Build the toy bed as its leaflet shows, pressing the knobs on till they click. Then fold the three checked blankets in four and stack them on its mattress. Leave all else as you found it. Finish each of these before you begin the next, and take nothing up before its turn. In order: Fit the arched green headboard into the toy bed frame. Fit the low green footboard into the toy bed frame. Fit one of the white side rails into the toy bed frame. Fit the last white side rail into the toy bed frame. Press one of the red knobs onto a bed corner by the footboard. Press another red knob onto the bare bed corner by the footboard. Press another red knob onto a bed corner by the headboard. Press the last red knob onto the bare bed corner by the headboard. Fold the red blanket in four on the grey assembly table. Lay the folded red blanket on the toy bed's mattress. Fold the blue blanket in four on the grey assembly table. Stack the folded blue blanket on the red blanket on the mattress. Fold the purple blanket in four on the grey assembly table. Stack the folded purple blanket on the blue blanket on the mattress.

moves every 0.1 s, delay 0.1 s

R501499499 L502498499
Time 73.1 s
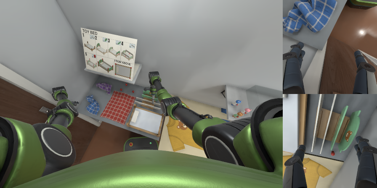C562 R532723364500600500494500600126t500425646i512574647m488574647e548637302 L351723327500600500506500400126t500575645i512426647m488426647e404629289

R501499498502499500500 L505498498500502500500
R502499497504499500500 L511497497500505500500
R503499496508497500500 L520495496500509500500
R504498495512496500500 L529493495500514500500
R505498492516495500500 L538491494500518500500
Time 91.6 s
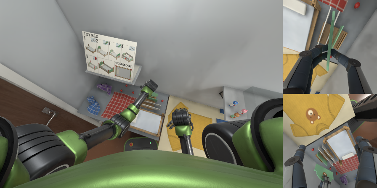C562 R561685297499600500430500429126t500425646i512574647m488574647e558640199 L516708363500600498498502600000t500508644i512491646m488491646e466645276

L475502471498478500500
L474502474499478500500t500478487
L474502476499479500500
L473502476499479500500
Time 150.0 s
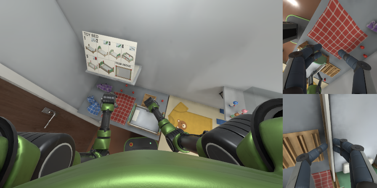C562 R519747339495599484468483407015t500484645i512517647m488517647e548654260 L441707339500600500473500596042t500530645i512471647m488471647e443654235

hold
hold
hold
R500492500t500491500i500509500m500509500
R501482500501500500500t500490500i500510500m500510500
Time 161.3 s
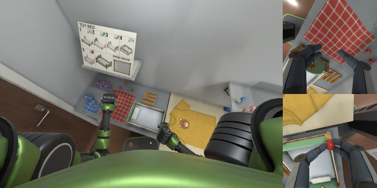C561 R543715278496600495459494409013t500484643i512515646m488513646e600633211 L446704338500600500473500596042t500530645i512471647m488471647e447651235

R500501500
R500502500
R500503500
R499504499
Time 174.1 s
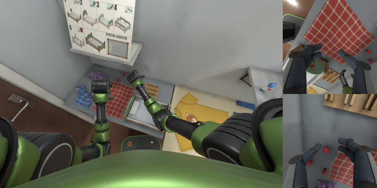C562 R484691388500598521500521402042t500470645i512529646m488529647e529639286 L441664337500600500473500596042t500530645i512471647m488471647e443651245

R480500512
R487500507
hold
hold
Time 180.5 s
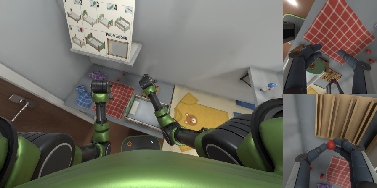C562 R509686372501598521493521402013t500486643i512516646m488515646e544648267 L441664337500600500473500596042t500530645i512471647m488471647e443651245

R540472472498511499500
R540471472498511500500
R540471473498511500500t500532481i500470484m500468482
R539471473498511500500
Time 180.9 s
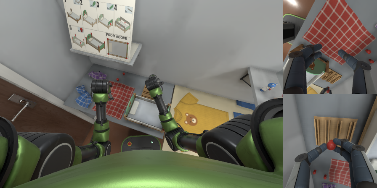C562 R522677364503598519482519403013t500486643i512516646m488515646e548650260 L441664337500600500473500596042t500530645i512471647m488471647e443651245

R539474471498511500500
R538478468498511500500
R538484464497512500500
R537489461497513501500
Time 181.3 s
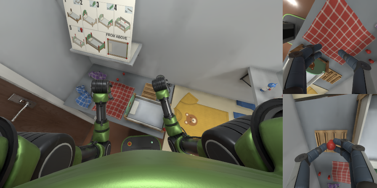C562 R534670355504598517471517406013t500485644i512516646m488515646e551651254 L441664337500600500473500596042t500530645i512471647m488471647e443651245

R536494458496514501500
R535496457496514501500
R535497457496514501500
R535497457496514502500
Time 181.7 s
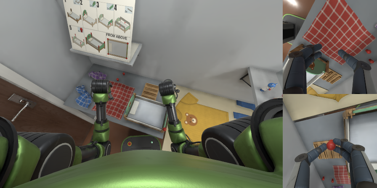C562 R545667343505599513458514410013t500485644i512516646m488515646e554651245 L441664337500600500473500596042t500530645i512471647m488471647e443651246

R532500459497513502500
R525504463497510501500
R516509470498507501500
R508512478
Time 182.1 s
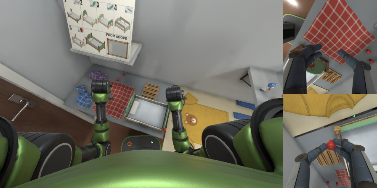C562 R554668330504600509446510416013t500485644i512516646m488515646e555650235 L441664337500600500473500596042t500530645i512471647m488471647e443651246

R502512486t500532483m500468482
R500508492
hold
hold
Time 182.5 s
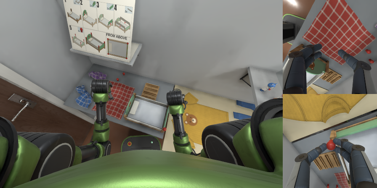C562 R555671326504600508444509417013t500485644i512516646m488515646e556649228 L441664338500600500473500596042t500530645i512471647m488471647e443651246

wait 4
R499500499
hold
hold
hold
R500501498
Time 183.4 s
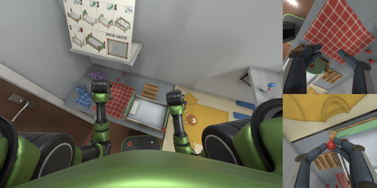C562 R555672326504600508444509417013t500485644i512516646m488515646e557649228 L441664337500600500473500596042t500530645i512471647m488471647e443651246

R499502497
hold
R499503498
R500503499
R500504499t500531483i500470483m500467481
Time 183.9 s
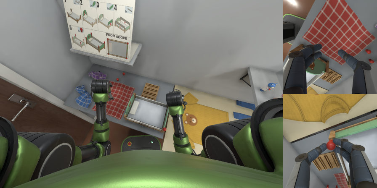C562 R555672325504600508444509417013t500485644i512516646m488515646e557649227 L441664337500600500473500596042t500530645i512471647m488471647e443651246

R500504499
R500504499
R500503499
hold
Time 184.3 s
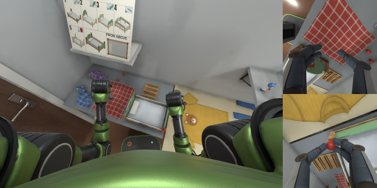C562 R555674325504600508444509417013t500485644i512516646m488514646e557648227 L441664337500600500473500596042t500530645i512471647m488471647e443651246

hold
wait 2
R500500499
R500501499
R500503499
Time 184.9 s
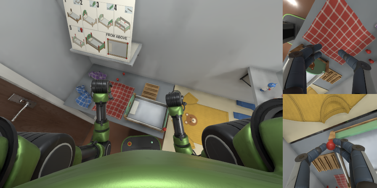C562 R555674325504600508444509417013t500485644i512516646m488514646e557648226 L441664337500600500473500596042t500530645i512471647m488471647e443651246

R500504499
R500505499
R500505499
R500505499
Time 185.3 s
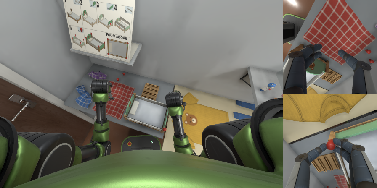C562 R555675326504600508444509417013t500485644i512516646m488514646e557648226 L441664337500600500473500596042t500530645i512471647m488471647e443651246

R500507499
R500508499
R500508499
R500504499t500525486i500471484m500485491
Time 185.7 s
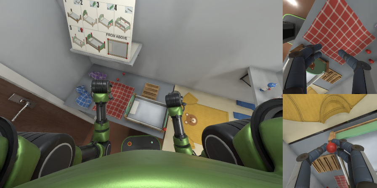C562 R555677326504600508444509417000t500490642i512513644m488501640e557648226 L441664338500600500473500596042t500530645i512471647m488471647e443651246

Rm500487493
R500501499
hold
hold
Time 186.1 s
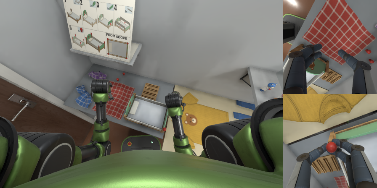C562 R555678326504600508444509417000t500490642i512513644m488499640e557648225 L441664338500600500473500596042t500530645i512471647m488471647e443651246

hold
Rt500526486i500471483m500488493
hold
hold
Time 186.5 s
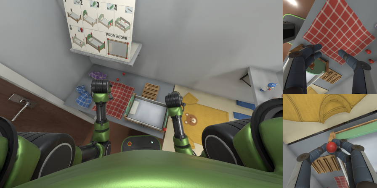C562 R555678326504600508444509417000t500490643i512513644m488499640e557648225 L441664338500600500473500596042t500530645i512471647m488471647e443651246

hold
R500499499
R500498499t500526485i500470483m500490494
R500496499
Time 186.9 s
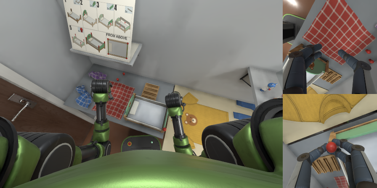C562 R555678326504600508444509417000t500491643i512513644m488499640e557648225 L441664338500600500473500596042t500530645i512471647m488471647e443651246

R500493499
R500492499
R500491499i500469482m500491495
R500493499
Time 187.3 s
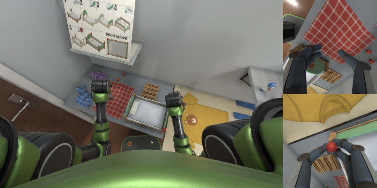C562 R555676325504600508444509417000t500491643i512513644m488499640e557648225 L441664337500600500473500596042t500530645i512471647m488471647e443651246

R500494499
hold
hold
Ri500468481m500492496
